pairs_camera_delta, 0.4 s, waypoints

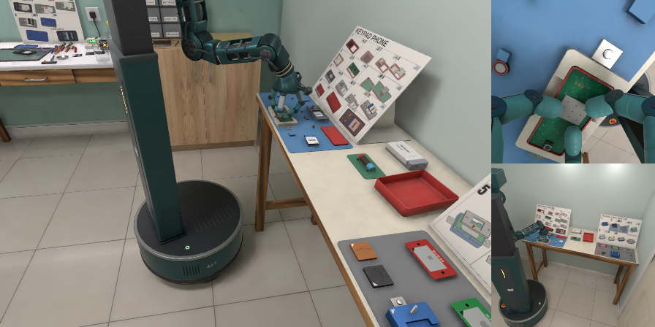R 133 -172 1031, -3 81 59, -98 8 -16, 28, tips 0 -21 137, 19 11 137, -20 11 136. Base. Camera 482, 2 -81 -59

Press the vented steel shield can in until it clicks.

position x=+0 y=+4 z=+3 rotation rx=-0.1 ry=+0.7 rz=-0.1 grip=-21 thumb thumb_x=+0 thumb_y=+10 thumb_z=-6 index index_x=-14 index_y=-8 index_z=-9 middle middle_x=+14 middle_y=-8 middle_z=-9 | base forward=+0 left=+0 turn_left=+0.0
